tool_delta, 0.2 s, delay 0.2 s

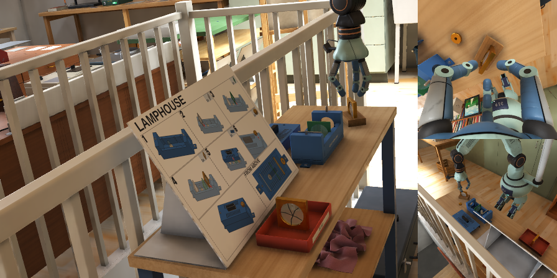R 352 428 1500, 0 100 -1, 100 0 5, 40, tips 0 -28 147, 24 14 147, -24 14 146. Base. Camera 521, -4 33 94, 99 13 0

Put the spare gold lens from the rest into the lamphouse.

R502499516500500500499t500501500i500500500m500500499 B500500500
